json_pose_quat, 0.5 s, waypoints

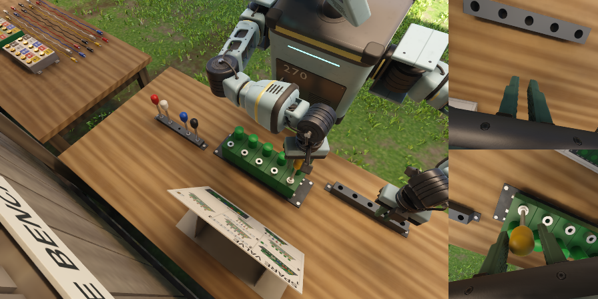R 403 128 231, -1 1 -100, 59 -81 -1, 42. L 374 408 171, 0 -1 -100, 1 100 -1, 14. Base. Camera 811 170 904, -41 -33 -85, -59 81 -3
{"right": {"position": [0.403, 0.128, 0.231], "rotation": [0.006, -0.951, -0.308, 0.002], "gripper": 0.042}, "left": {"position": [0.374, 0.408, 0.171], "rotation": [0.001, 0.003, 1.000, -0.004], "gripper": 0.014}, "base": [0.000, 0.000, 0.000]}

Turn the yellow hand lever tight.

{"right": {"position": [0.403, 0.127, 0.231], "rotation": [0.006, -0.998, 0.055, 0.007], "gripper": 0.000}, "left": {"position": [0.374, 0.409, 0.170], "rotation": [0.000, 0.007, 1.000, 0.001]}}
